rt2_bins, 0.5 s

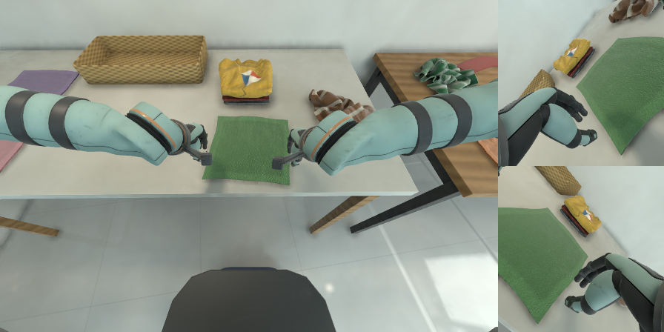R 456 -112 88, 0 0 -100, 100 0 0, 26, tips 13 20 104, 18 59 105, 3 58 105. L 470 124 89, 0 1 -100, -99 11 0, 25, tips 13 -20 104, 18 -58 105, 3 -58 105. Base. Head 0 45. Camera 200 0 467, 51 0 -86, 0 -100 0

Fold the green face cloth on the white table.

0 112 144 83 128 128 114 173 128 128 128 128 128 128 128 128 128 116 119 83 127 127 134 177 128 128 128 128 128 128 128 128 128 128 128 128 128 128
